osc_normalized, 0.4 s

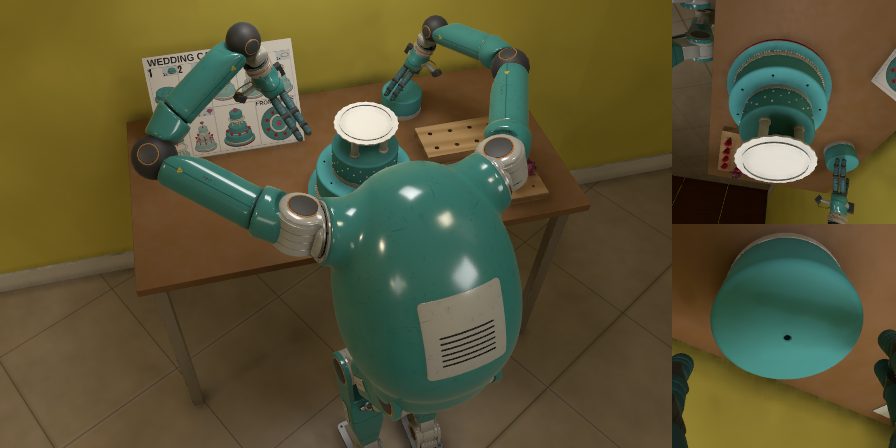R 718 -320 820, 30 18 -94, -52 85 0, 126, tips 0 -75 146, 12 74 146, -12 74 146. L 418 148 1084, 4 -35 -94, 99 11 0, 126, tips 0 102 126, 12 -102 129, -12 -102 128. Base. Camera -763 486 2104, 61 -24 -76, -37 -93 0

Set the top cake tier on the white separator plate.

[0.001, 0.010, -0.052, 0.000, 0.000, 0.000, -1.00, 0.000, 0.000, 0.000, 0.000, 0.000, 0.000, 0.000, 0.000, 0.000, 0.000, 0.000, 0.000, 0.000, 0.000, 0.000, -1.00, 0.000, 0.000, 0.000, 0.000, 0.000, 0.000, 0.000, 0.000, 0.000, 0.000, 0.000, 0.000]
